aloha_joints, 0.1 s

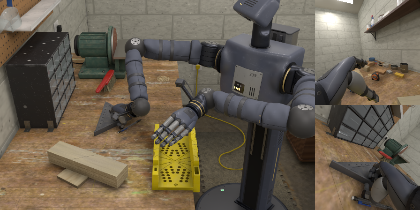R joints 102 47 -124 105 64 -113 154, 496 -425 4, 0 -31 -95, -12 -94 31, 9, tips 17 30 106, 18 65 107, 6 43 75, -10 40 66, -21 39 60. L joints 97 24 -95 110 14 -89 128, 650 -9 222, 72 -27 -63, -67 -48 -56, 96, tips 15 10 124, 21 -104 125, 4 -104 126, -13 -104 122, -28 -103 103. Torso joints 655. Camera 1267 602 842, -61 -61 -50, -71 71 0
[1.695, 0.414, -1.666, 1.923, 0.248, -1.558, 2.241, 1.00, 0.015, 0.010, 0.124, 0.021, -0.104, 0.125, 0.004, -0.104, 0.126, -0.013, -0.104, 0.122, -0.028, -0.103, 0.103, 1.773, 0.823, -2.166, 1.833, 1.118, -1.977, 2.695, 0.09, 0.017, 0.030, 0.106, 0.018, 0.065, 0.107, 0.006, 0.043, 0.075, -0.010, 0.040, 0.066, -0.021, 0.039, 0.060, 0.655]

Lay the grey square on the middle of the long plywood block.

[1.695, 0.411, -1.665, 1.917, 0.249, -1.556, 2.239, 1.00, 0.015, 0.010, 0.124, 0.021, -0.104, 0.125, 0.004, -0.104, 0.126, -0.013, -0.104, 0.122, -0.028, -0.103, 0.103, 1.766, 0.822, -2.170, 1.828, 1.117, -1.968, 2.692, 0.06, 0.017, 0.034, 0.106, 0.017, 0.062, 0.108, 0.006, 0.043, 0.075, -0.010, 0.040, 0.067, -0.021, 0.039, 0.060, 0.655]
